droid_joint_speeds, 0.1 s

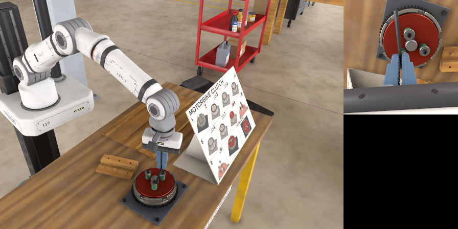R joints -6 52 59 0 69 64, 752 68 155, -1 0 -100, -85 -53 1, 4. Torso joints 491. Base. Camera 1215 -395 803, -56 60 -57, 72 69 3

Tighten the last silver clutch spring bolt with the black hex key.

[-0.02, 0.01, -0.08, 0.06, 0.06, -2.12, 1.00, 0.000, 0.000, 0.000, 0.00]
